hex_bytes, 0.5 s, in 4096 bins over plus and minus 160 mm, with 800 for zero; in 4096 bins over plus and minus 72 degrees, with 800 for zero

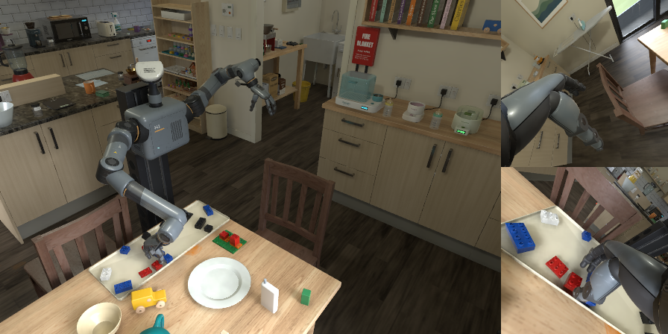R -390 1052 998, 0 100 0, -80 0 60, 43, tips 16 17 123, 26 77 125, 6 76 124, -13 40 66. L 60 674 1668, 1 100 0, -91 1 42, 96, tips 17 13 122, 29 -106 123, 6 -107 125, -18 -107 121. Base. Camera 1106, 0 52 85, 100 0 0

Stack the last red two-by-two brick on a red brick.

8148049188008008008B3800800800800800800800800800800800800800800800800800800000800800800800800800800800800800800800800800800
